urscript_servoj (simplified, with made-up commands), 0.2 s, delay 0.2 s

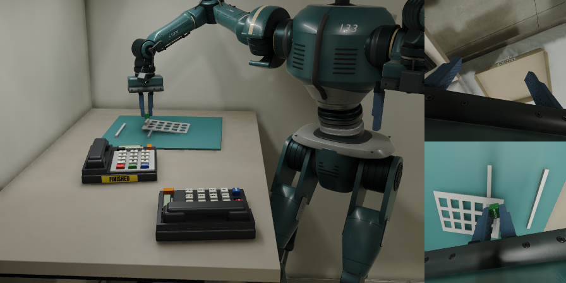R joints 63 120 -86 110 -84 68 -63, 196 -576 79, -1 0 -100, 79 -61 -1, 15. L joints 123 66 -109 112 106 -96 45, 397 309 238, 0 0 -100, 0 100 0, 110. Torso joints 413. Base. Camera 1300 541 497, -75 -58 -32, -61 79 1
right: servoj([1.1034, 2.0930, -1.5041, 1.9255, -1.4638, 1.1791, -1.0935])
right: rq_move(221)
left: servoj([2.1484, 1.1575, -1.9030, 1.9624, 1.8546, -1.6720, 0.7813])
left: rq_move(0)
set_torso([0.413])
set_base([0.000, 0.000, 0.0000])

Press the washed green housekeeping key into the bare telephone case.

right: servoj([1.1130, 1.9315, -1.4233, 2.1766, -1.5968, 1.2535, -1.2865])
right: rq_move(255)
left: servoj([2.1470, 1.1576, -1.9038, 1.9627, 1.8536, -1.6701, 0.7812])
set_base([0.000, 0.000, -0.0002])
